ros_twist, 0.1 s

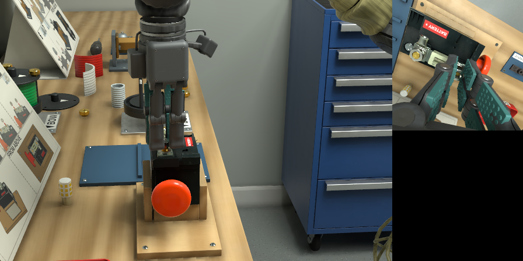R 793 11 155, 0 1 -100, 25 97 1, 12. Camera 1192 810 525, -46 -81 -38, -87 49 0

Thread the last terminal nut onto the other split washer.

twist: {linear: {x: 0.000, y: 0.000, z: 0.000}, angular: {x: 0.05, y: 0.08, z: -2.01}}
gripper: {position: 0.000}
